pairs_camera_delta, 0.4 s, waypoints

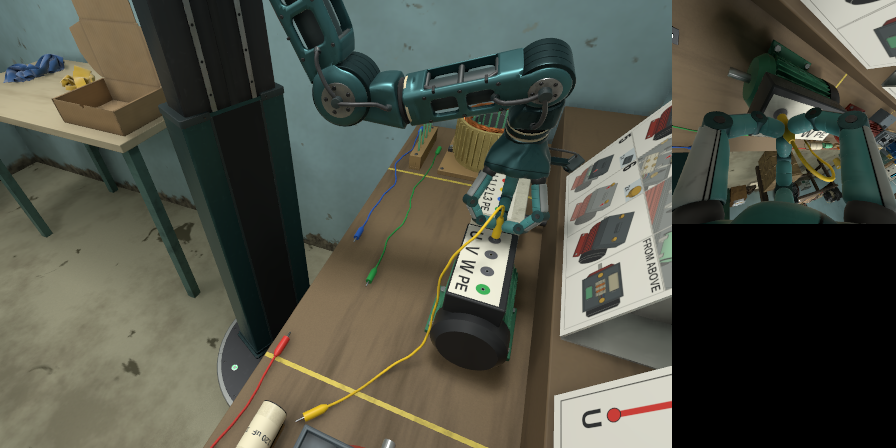R 262 9 618, -13 93 33, -43 25 -87, 8, tips 0 -9 131, 12 7 134, -12 7 135. Base. Camera 1355, -5 -76 -65

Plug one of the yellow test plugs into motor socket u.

position x=+0 y=+0 z=+0 grip=+5 thumb thumb_x=+0 thumb_y=-3 thumb_z=+1 index index_x=+2 index_y=+1 index_z=+0 middle middle_x=-2 middle_y=+1 middle_z=+0 | base forward=+0 left=+0 turn_left=+0.0
